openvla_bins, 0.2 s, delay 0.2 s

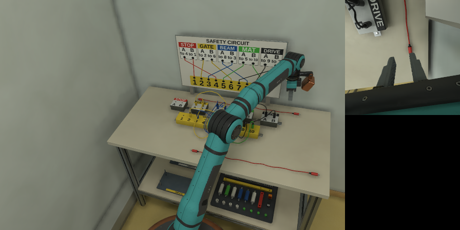R 654 -104 1511, 20 74 64, 33 -66 67, 28. Base. Camera 1150, -14 -74 -66

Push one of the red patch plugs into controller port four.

130 142 142 125 141 103 66 128 128 128
